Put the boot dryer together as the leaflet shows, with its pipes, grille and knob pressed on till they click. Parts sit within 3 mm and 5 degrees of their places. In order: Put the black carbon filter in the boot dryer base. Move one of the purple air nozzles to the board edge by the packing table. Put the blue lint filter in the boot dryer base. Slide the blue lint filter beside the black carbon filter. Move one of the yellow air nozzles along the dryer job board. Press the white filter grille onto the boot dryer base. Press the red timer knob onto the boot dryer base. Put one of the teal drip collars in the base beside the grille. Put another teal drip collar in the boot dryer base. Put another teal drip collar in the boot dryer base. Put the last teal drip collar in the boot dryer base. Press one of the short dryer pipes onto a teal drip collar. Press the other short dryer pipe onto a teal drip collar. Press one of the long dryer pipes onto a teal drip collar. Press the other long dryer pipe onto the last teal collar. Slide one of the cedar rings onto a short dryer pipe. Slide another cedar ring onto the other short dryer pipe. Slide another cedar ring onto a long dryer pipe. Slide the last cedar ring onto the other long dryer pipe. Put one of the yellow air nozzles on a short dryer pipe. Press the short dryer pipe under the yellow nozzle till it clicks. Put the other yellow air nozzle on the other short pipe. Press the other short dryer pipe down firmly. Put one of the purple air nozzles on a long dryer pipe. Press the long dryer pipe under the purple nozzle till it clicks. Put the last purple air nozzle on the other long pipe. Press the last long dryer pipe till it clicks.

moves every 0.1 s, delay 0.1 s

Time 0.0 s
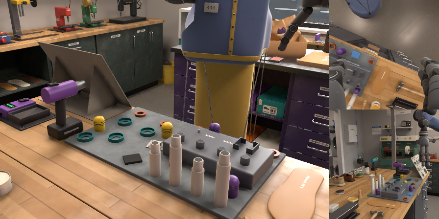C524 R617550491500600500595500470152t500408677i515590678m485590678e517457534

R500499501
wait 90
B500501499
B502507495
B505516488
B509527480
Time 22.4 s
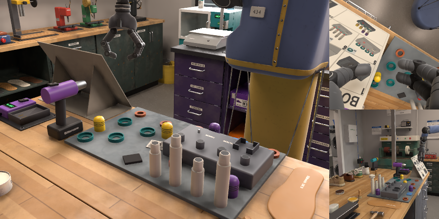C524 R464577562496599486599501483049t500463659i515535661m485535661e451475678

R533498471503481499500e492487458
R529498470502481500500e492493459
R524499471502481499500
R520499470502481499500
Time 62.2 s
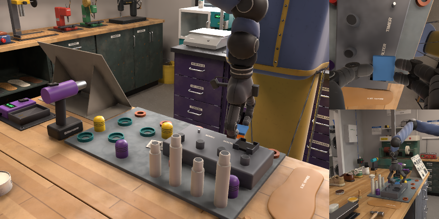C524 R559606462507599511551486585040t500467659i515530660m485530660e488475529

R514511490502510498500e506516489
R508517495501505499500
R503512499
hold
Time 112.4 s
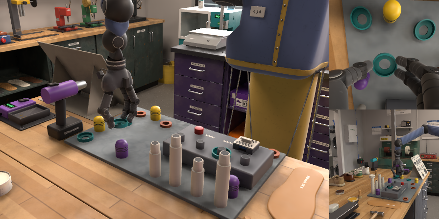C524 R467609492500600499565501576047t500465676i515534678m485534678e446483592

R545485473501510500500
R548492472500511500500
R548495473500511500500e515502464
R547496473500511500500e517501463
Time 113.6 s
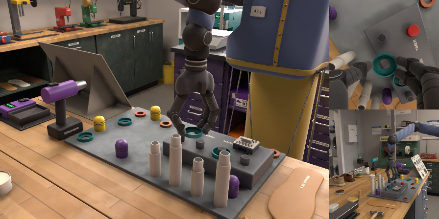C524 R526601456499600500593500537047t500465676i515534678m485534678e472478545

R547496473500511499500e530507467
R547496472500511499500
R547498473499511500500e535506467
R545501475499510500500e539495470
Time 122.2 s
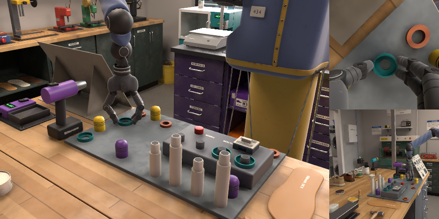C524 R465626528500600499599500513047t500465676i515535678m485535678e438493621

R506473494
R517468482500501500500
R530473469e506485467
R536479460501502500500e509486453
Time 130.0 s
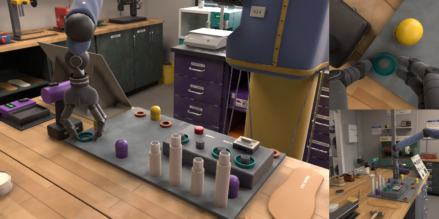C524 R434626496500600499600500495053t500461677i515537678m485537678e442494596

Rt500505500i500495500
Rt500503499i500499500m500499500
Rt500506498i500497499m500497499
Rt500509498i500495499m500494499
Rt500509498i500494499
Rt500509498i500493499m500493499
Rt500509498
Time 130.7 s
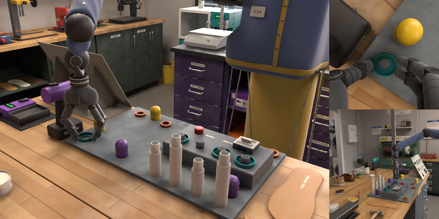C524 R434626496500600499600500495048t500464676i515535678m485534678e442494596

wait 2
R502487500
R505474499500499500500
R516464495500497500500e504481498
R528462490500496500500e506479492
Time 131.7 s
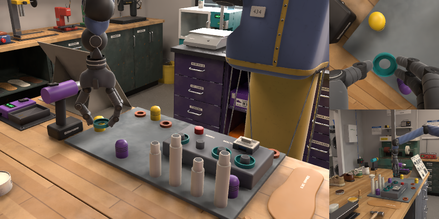C524 R453609489500600499600500505048t500464676i515535678m485534678e445484592

R551492481500492499500e510497474
R551491481500492499500e511497473
R550492481500493500500e512497472
R551492481500493500500e513498471
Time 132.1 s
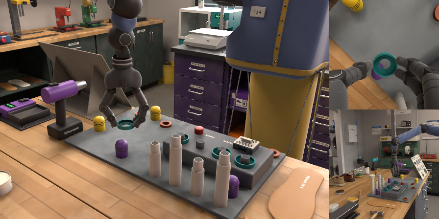C524 R474607481500600499598500517048t500464676i515535678m485534678e450481581

R551492481500492500500e515497470
R550493481500492499500e516497470
R550492481500492499500e517497470
R551492481500492500500e519498468
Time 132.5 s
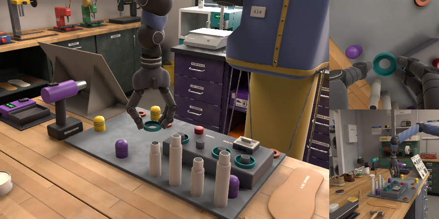C524 R496604472500600499596500529048t500464676i515535678m485534678e456478568

R551493481500492500500e521498467
R551493481500492499500e522498468
R551494481500492499500e522500469
R546497483500493500500e522502470
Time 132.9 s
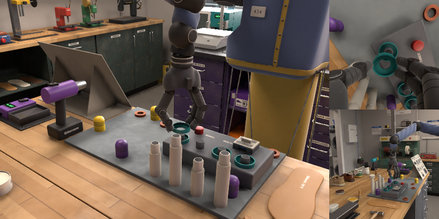C524 R515601465500600500592500539048t500464676i515535678m485534678e466476553

R532507488500495500500e516506477
R518516494
R507513498499499500500
hold
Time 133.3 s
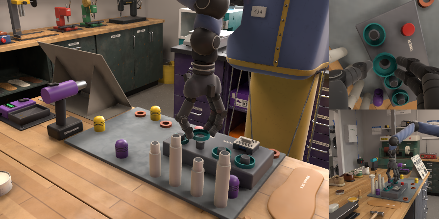C524 R529605459500600500589500546048t500464676i515535678m485534678e473478543

hold
hold
R502501500
R502505500
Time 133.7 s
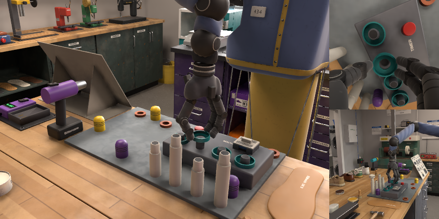C524 R530606459500600499589500546048t500464676i515535678m485534678e473478543

R501507500501500499500
R501508500
R501510501500500500500
R502512501
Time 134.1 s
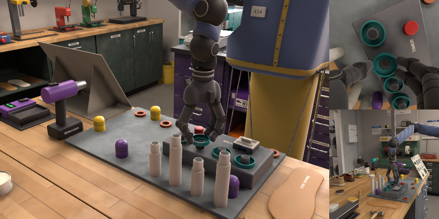C524 R529610459501600500589499546048t500464676i515535678m485534678e473481542

R502509500
R502505500
R501502501
R501500501
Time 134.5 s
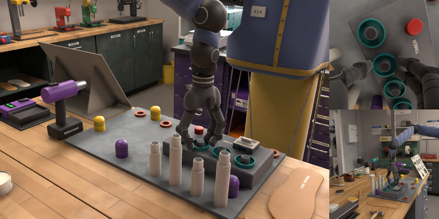C524 R530613459501600500589499546048t500464676i515535678m485534678e473484541

hold
R502499500
Rt500507499i500495499m500495499
Rt500502500i500498500m500498500
Rt500499500i500501500m500501500
Rt500498500i500502500m500502500
Rt500497500i500504500m500504500
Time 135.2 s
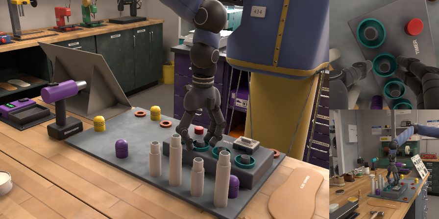C524 R530614459501600500589500546049t500463677i515535678m485535678e473484541

Rt500496500i500504500m500504500
Rt500496500i500504500m500504500
Rm500503500
hold
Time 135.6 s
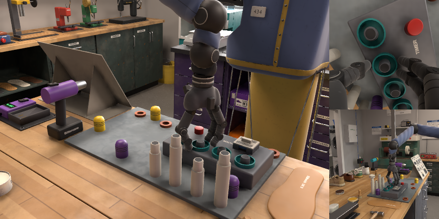C524 R530614459501600500589500546058t500459677i515540678m485539678e473484541

hold
R501497500
R500485500
R497472498
R484467491e500482507
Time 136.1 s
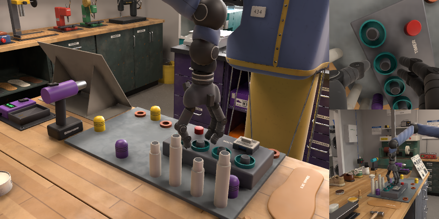C524 R529611459501600500589500546060t500458677i515541678m485540678e473483542

R469468483e500481508
R458473478500501500500
R454479477
R452482476
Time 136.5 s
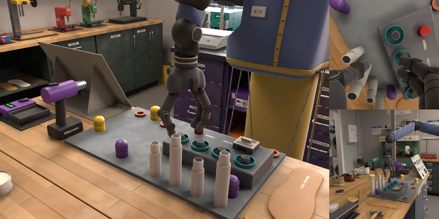C524 R515597451501600500589499546060t500458677i515541678m485541678e472475545

R455485477
R468498484e505502493
R483511491
R494511496
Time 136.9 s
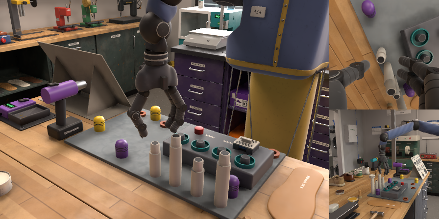C524 R497595443501600500589499545060t500458677i515541678m485541678e473474545

hold
hold
hold
R502509501500500501500t500505500i500496500m500496500
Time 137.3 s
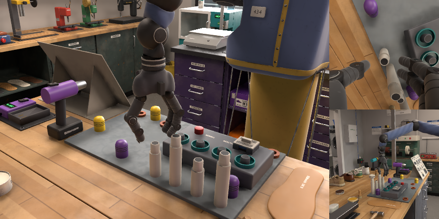C524 R496597442501600500589499545060t500458677i515541678m485541678e473475544

R502521500500500502500i500495500m500495500
R502532500t500505500m500495500
R501536500t500505500i500495500m500495500
R501529501t500504500i500495500m500495500
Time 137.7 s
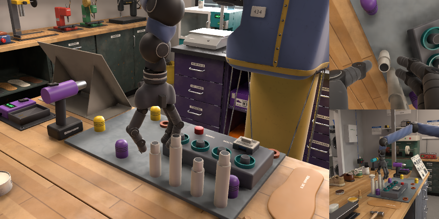C524 R496607442499600500589501545051t500463677i515536678m485536678e473480542

R502519501i500498500m500498500
R502507501t500506498i500496499m500496499
R502501501t500501500i500499500m500499500
hold
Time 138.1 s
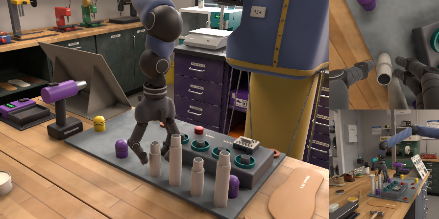C524 R496615442499600500589501545041t500469676i515532678m485532678e472487541

hold
Rt500504500i500497500m500496500
Rt500512500i500488500m500488500
Rt500511500
Rt500504499i500498499m500497499
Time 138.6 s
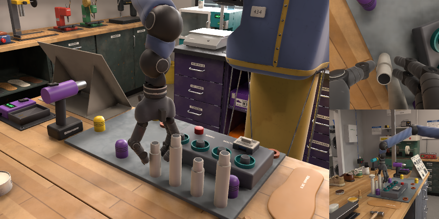C524 R496615442499600500589501545033t500472677i515528678m485528678e472487541

Rt500512495i500492497m500491497
Rt500523490i500484494m500483494
Rt500528487i500478492m500477491
hold
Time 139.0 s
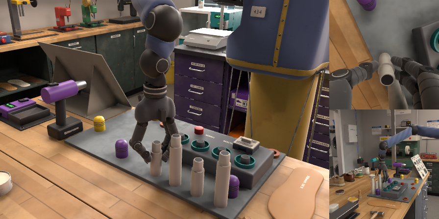C524 R496615442499600500589501545022t500478676i515523677m485523678e472487541

Rt500527487i500478492m500477491
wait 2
R502485500e502493500
R503471502e501483505
R509462513500500499500e496478513
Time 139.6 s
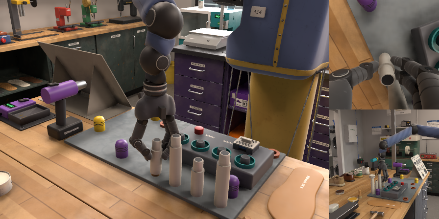C524 R496611442499600499589501545021t500479675i515522677m485522677e473485541

R517461525
R523466534500500498500
R528473540501500498500
R529479543501500497500e487488525
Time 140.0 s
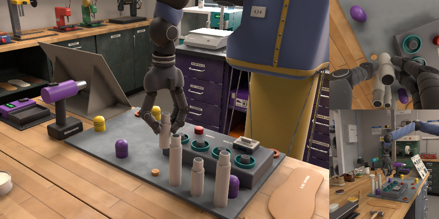C524 R504596454501600499589500545021t500479675i515522677m485522677e469475550

R529482541
R522496531502500498500
R514510518
R507512507
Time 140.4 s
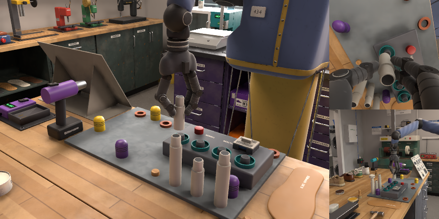C524 R514592469503600499589498546021t500479675i515522677m485522677e464470560

hold
R502499500500500499500
R502498501
hold
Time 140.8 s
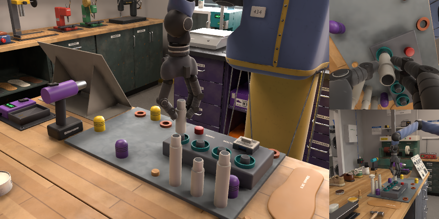C524 R515595470504600500589496545021t500479675i515522677m485522677e463472560

R501502500
R501505500
R501507500
R502507500500499500500
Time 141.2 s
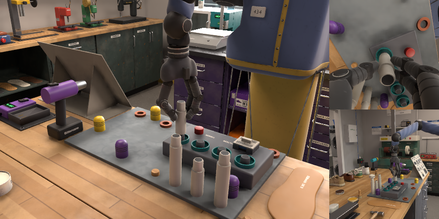C524 R515596470504600500589496546021t500479675i515522677m485522677e462473560

R502509501
R502509501500500500500
R501507501
R501505500
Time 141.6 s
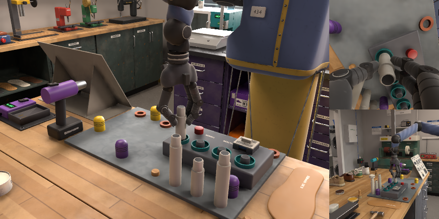C524 R515601470505600500589496546021t500479675i515522677m485522677e462476559

hold
hold
R502499501
hold
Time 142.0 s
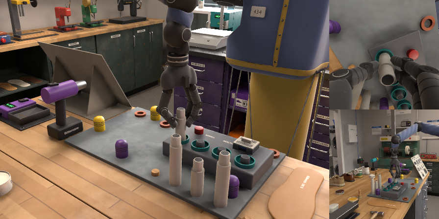C524 R515602470505600500589496546021t500479675i515522677m485522677e462477559

hold
hold
R502502500
R502506500
R501508501e500506497
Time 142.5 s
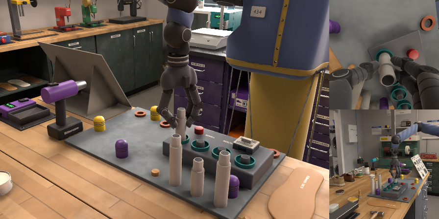C524 R515602470505600500589496546021t500479675i515522677m485522677e462478559

R501509501e500506497
R502509501e499506498
hold
hold
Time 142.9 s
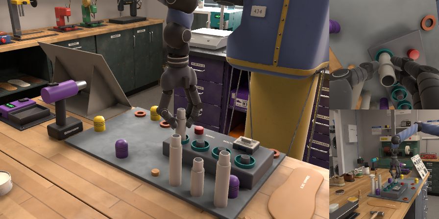C524 R515602470505600500589496546021t500479675i515522677m485522677e462477558

hold
R502504501
R502499501
R502497501
R502496501
hold
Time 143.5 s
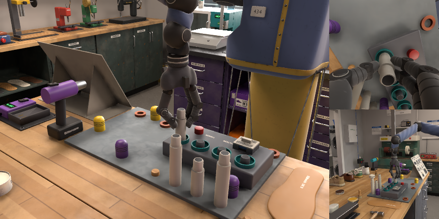C524 R515602470505600501589496546021t500479675i515522677m485522677e462477559

R502496501
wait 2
Rt500514494i500489496m500488496
Rt500501500i500499500m500499500
Rt500499500i500501500m500501500
Rt500498500i500503500m500503500
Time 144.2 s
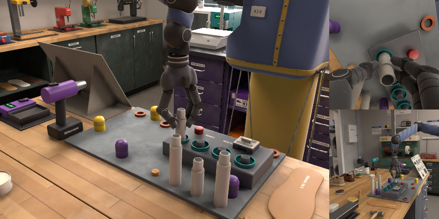C524 R515602470504600500589496546023t500478676i515523677m485523678e462477559

Rt500497499i500504499m500504499
Rt500493500i500507500m500507500
Rt500492500
R501499500t500494501i500504501
